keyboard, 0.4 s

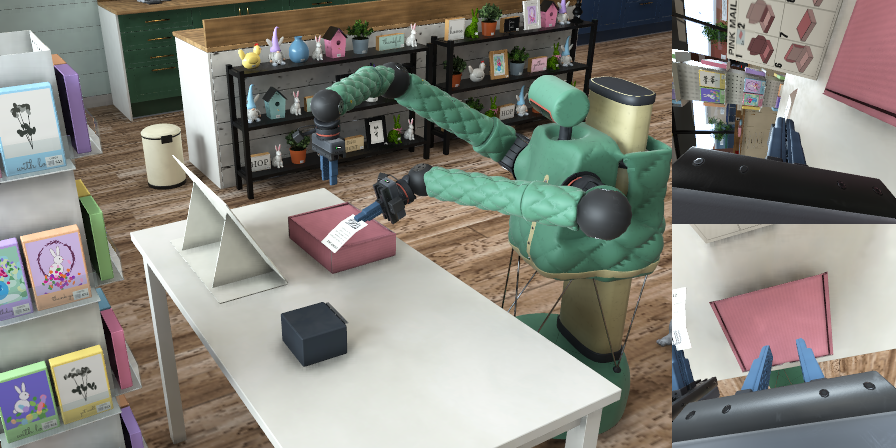R -36 743 1897, 0 100 0, -49 0 87, 34. L 44 790 1720, -83 33 -45, 29 95 15, 0. Base. Camera 954, -1 42 91, 100 2 0

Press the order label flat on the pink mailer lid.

L> a9 f5 w95 i1 q1 l1
